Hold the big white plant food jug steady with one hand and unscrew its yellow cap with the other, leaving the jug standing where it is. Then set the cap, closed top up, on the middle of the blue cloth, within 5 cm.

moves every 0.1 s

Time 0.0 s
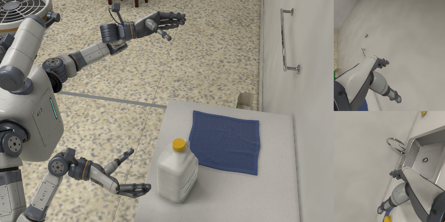C544 R479709399588503547543534417096t515488623i521606624m504606625r487607622l472604602e389747368 L506655508592505460460514409096t515512623i521394624m504394625r487393622l472396602e446703553

hold
Rt500499499i500502499
Rt500492497i500509496m500505498r500503499
Rt499485492i500515491m500514492r500509495l499505497
Rt501480487i500522485m500516489r500515490l499511492
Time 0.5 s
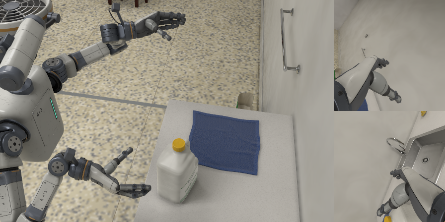C544 R479709399588503547543534417096t515481620i521612621m504612623r487610620l472605602e389747368 L506655508592505460460514409096t515512623i521394624m504394625r487393622l472396602e446703553

Rt501483487m500515488r500517488l498518484
Rt499491491i500509491r500511491l499513487
Rt499495495i500504495m500508493r500508494
Rt500498497m500505496r500506495l499504495
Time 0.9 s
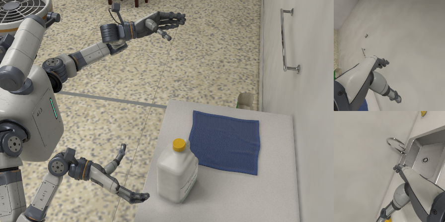C544 R479709399588503547543534417096t515465607i521628608m504627611r487626608l471621589e389747368 L506655508592505460460514409096t515512623i521394624m504394625r487393622l472396602e446703553

Ri500502499l499503496
Rt500499499
Rl499503496 Li501500500r500511501l500502501
Li502500500m501500500r500542494l502524507
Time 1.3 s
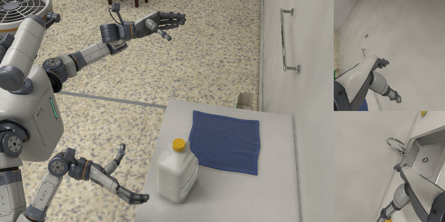C544 R479709399588503547543534417096t515464606i521630607m504630608r487631605l470622588e389747368 L506655508592505460460514409096t515512623i521394624m504394625r487396622l472396603e446703553

Li502500500m502500500r502563467l506554496
Lr503551448l507561468
Ll505539455
Ll501511465
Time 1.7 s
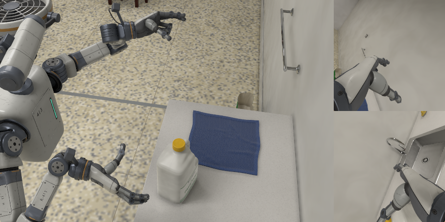C544 R479709399588503547543534417096t515464606i521630607m504630608r487631605l470623586e389747368 L506655508592505460460514409096t515512623i523394624m506394625r490460575l479462577e446703553

Ll500499483
Lt500499500i501501500m500501500r500500495
L500503498502502500500t500488501i501515501m500512500l501500497
L501507494505505500500i500515501
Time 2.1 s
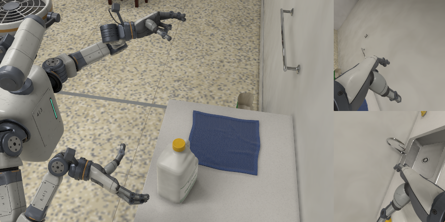C544 R479709399588503547543534417096t515464606i521630607m504630608r487631605l470623586e389747368 L506655507591505460459514410096t515511623i524396625m506395625r490460568l478461561e446703553

L502513489510510500500t500486501i500513500m500512500
L502519484514514500500t500495500m500505500
L502522482517517500500t500494500i500503500m500505500
L502524480519518501500t500499500i500501500m500501500
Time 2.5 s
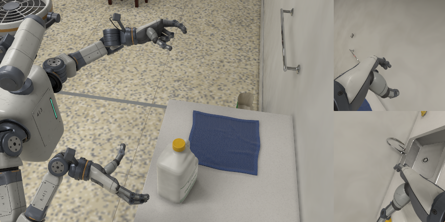C544 R479709399588503547543534417096t515464606i521630607m504630608r487631605l470623586e389747368 L506663500582515445443531424071t515497624i524412625m506409625r490460567l479461560e440707559

L503524479519518501500t500491500i500505500m500504500r500499499l500500499
L503524479518518500500t500499500i500501500m501500500
L503524479518519500500t500492500i500504500m500504500r500500499
L503524478519519500500t500502500i500498500m500502500r500500501
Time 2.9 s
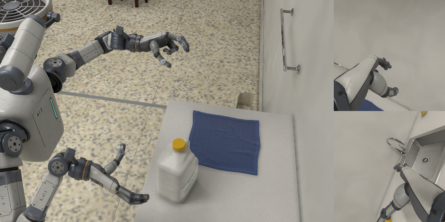C544 R479709399588503547543534417096t515464606i521630607m504630608r487631605l470623586e389747368 L507675490564534431425548454063t515492624i524415625m506411625r490460566l479461559e435709564

L503523478519518500500l500500501
L504523478519518501500
R502503502498499500500 L503523478518518500500
R504508505496497501500 L503523477518518500500e510495492
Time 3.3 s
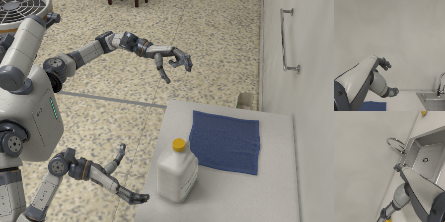C544 R479709400588503547544533417096t515464606i521630607m504630608r487631605l470623586e389747368 L508686481545555429417556491065t515493624i524413625m506413625r490460567l479461560e436709563

R507516510492493503500 L503523477519518500500r500500499e512494491
R511525515488490504500 L503523477519518500500
R514530520486488504500 L503524476519518500500
R516533523484487505500 L503525476519519500500
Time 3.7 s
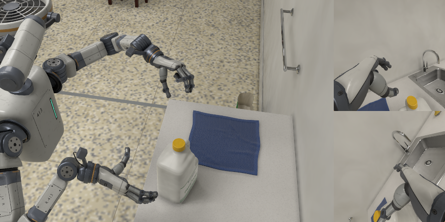C544 R483720407580516558554522419096t515464606i521630607m504630608r487631605l470623586e388747367 L509697471526574438420552529065t515493624i524413625m506413625r490460566l479461560e443707557

R517534523483486505500 L503525477519519500500
R517534524482486505500e510495500 L503525477519518500500
R517534525482486506500 L502525477519518499500
R518534525483486506500 L502526477519518499500
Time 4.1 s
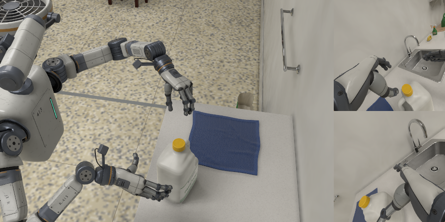C544 R490736418564539566570506428096t515464606i521630607m504630608r487631605l470623586e392746368 L510708461510590457433538564065t515493624i524413625m506413625r490460566l479461560e452705545

R517531525484486505500 L502527479518518500500
R516528525484487504500 L502527479519518500500
R513521521487490504500 L502528481518518500500
R510515516491493503500 L501528483518517500500
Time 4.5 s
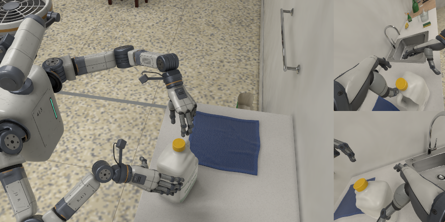C544 R497749429548558566582497443096t515464606i521630607m504630608r487631605l470623586e402746372 L510721453501598482454516587065t515493624i524413625m506413625r490460566l479461560e459703528

R506508508495496501500 L501524489515514499500
L500519494511511499500
L500511498506506500500
hold
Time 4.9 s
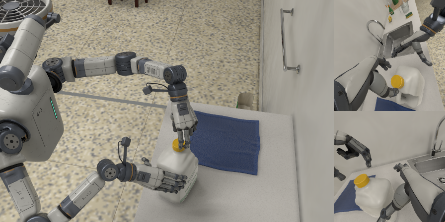C544 R498751431545561565584495446096t515464606i521630607m504630608r487631605l470623586e404745373 L510730450499600500469500595065t515493624i524413625m506413625r490460566l479461560e461702518

R500500500
L500500500500500499500
hold
Lt500499500i500502500m500501500
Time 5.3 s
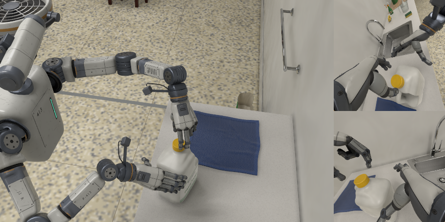C544 R498751431545561565584495446096t515464606i521630607m504630608r487631605l470623586e404746373 L510730450500600500470500595065t515493624i524413625m506413625r490460566l479461560e461702518

R501502503 L501502501t500496500i500503500m500502500
R503506508 L501506503t501486499i499508500m500507499r500500498l500500498
R506511513 L502511505t500494500i500503500m500503500r499500500l500500499
R508514518 L502515505t501484499i499508500m500509499r500500498l500500498
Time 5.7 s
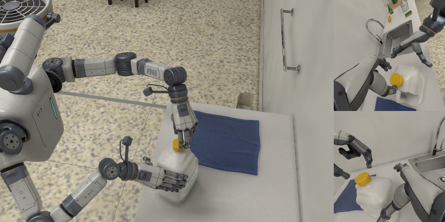C544 R499753434545561565584495446096t515464606i521630607m504630608r487631605l470623586e405747376 L511732451500600500470500595050t516484624i523419625m506418625r490460565l479461559e461704519

R508514517 L501516504t499506500i500498500m500499500r500500501l500500501
R507512514 L500514502
R506509511e506503508 L500511500
R504507508 L500509500t500504500
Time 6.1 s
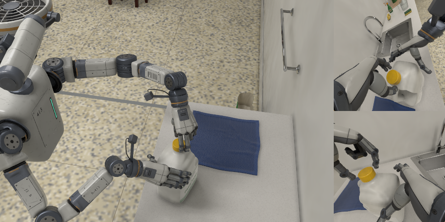C544 R502758440545561565584495446096t515464606i521630607m504630608r487631605l470623586e408751382 L511738452500600500470500595054t515488624i523418625m506418625r490460566l478461559e460707521

R503505506 L500507500
hold
hold
Rt500501501i500498502m500499501r500498501l500500499
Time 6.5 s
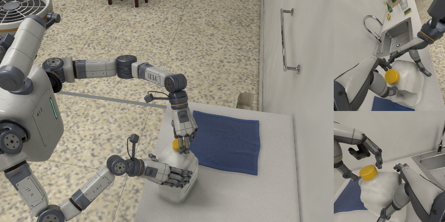C544 R503760442545561565584495446096t515464606i521630607m504630608r487631605l470623586e409751383 L511740452500600500470500595057t515490624i523417625m506417625r490460566l478461560e460708521

Rt500509508i500487510m500488510r500487510l502488511
Rt500512510i500487510r500488510l502488511
Rt500511508i500487509m500488509r500488509l501495505
Rt500508505i500495504m500495504r500495504l500499501
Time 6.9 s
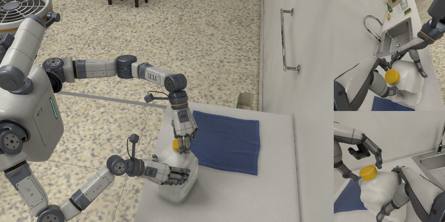C544 R503760442545561565584495446096t515475616i521616618m504617619r487617615l472611598e409751383 L511740452500600500470500595057t515490624i523417625m506417625r490460566l478461560e460708521

Rt500505503i500496503m500495503r500495503
Rt500496499i500500499m500500499r500495503l500497502
Rt500501500i500494502m500497500
Rt501512504i500489504m500495501
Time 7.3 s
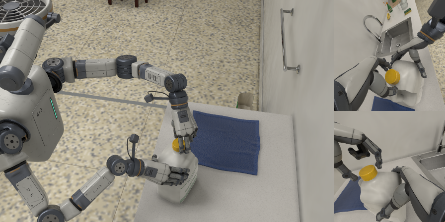C544 R503760442545561565584495446096t515477617i521613619m504614619r487613618l472608599e409751383 L511740452500600500469500595057t515490624i523417625m506417625r490460566l478461560e460708521

Rt501526508i499482507m500489504r500497502
Ri499484505r500495503l500497502
Rt501519504i499482506m500490504r500493503l500495503
Rt500517503i500484506r500495501l500494504
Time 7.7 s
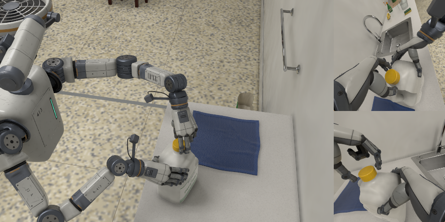C544 R504760441546561564584495445096t516488622i521609622m504609623r487609621l472605602e409751383 L511740452500600500470500595057t515490624i523417625m506417625r490460566l478461560e460708521

R500500501500500500500t500513502i500486505m500492503r500496501
Rm500494502r500498501
Rr501500500
Rr500499500
Rt499514503r500498501
Rt499512502i499488504m500496501r500499500 Lt500496500i500504500m500503500
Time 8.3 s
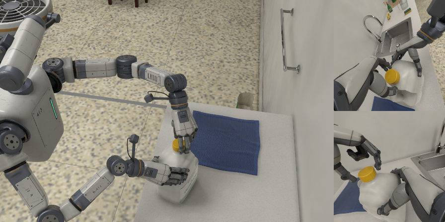C544 R504760441546561564583494445096t515486621i521609623m504608624r487608621l472602604e409751383 L511740452500600500470500595057t515490624i523417625m506417625r490460566l478461560e460708521

Rt499503500i499492503m501498500 Lt500487500i500512500m500512500
Rt499500499i499494502m501500500
Rt500497498i500494502r500501500 Lt500499500i501500500m500499500
Rt500496498i500495502 Lt501494499i500503499m500500499r500500499l501500499
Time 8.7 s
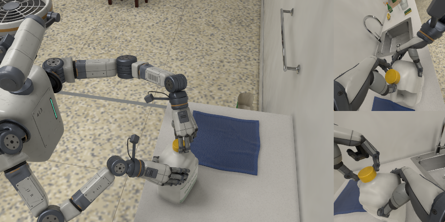C544 R504760441547561564583494445096t515484620i521610622m504609624r487609620l472602604e409751383 L511740452500600500470500595044t515482624i524422626m506423625r490460566l478461560e460708521

Rt500496498 Lt502481496i499509498m500506498r500500497l501500497
Rt500494498i500501499m500504498r500503498l500504498 Lt503472492i498515497m500512496
Rt500500501i500501499r500503498l500507495 L500504501500499500500r500500497l501500497
Ri500501499m499504498 L499507501t503472492i498520496m500515496r500500497l501500497
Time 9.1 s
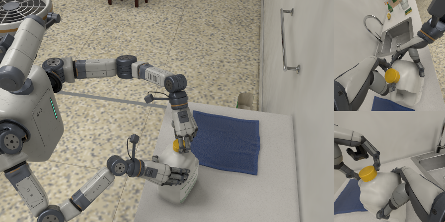C544 R504760441546561564583495445096t515480619i521613620m504612622r487612619l473605602e409751383 L511740452501600499469501595039t514477624i524423625m506424624r490460562l479461556e460708521

Ri500499499m500501499l499506496 L499507501
Lr500500497l500500498
R500500500500500500500l500502498 L500500501500500500500r500500497l500500498
Ri500498501m500499501l500502498
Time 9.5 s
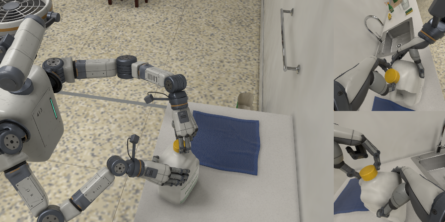C544 R504760441546561564583495445096t515482620i521613619m504613621r487613618l472608600e409751383 L512740451501600499468501595038t514477624i524423625m506424625r491460559l479461553e460709521

Ri500497502
Rm500498501 Lt505473492m499516496r499499498l500499499
hold
Rt500512504i500501499r500488503l499494504
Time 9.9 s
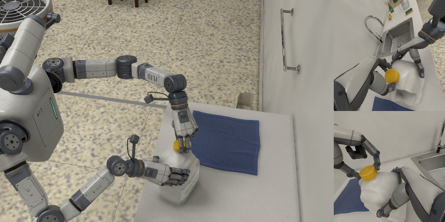C544 R504760441546561564583495445096t515482620i521613620m504613622r487613618l473607600e409751383 L512740451501600499469502595038t514477624i524423625m506424625r490460557l479460552e460709521

Lr500498499l500499499
Rt500510504r500501500
Rt500498499i500499500l500503498
Rt500506501i500495502m500496501r501500500
